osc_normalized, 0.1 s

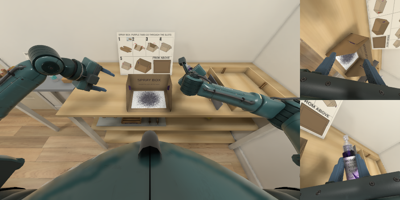R 567 -220 965, 88 -35 -32, 3 -64 77, 29. L 475 196 974, 52 -39 -76, 56 -52 65, 70. Base. Head 0 49. Camera 107 0 1266, 66 0 -75, 0 -100 0

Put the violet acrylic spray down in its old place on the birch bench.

[0.016, -0.064, -0.042, 0.147, 0.106, -0.054, 1.00, 0.000, 0.000, 0.000, 0.000, 0.000, 0.000, -0.28, 0.000, 0.000, 0.000, 0.000, 0.000]
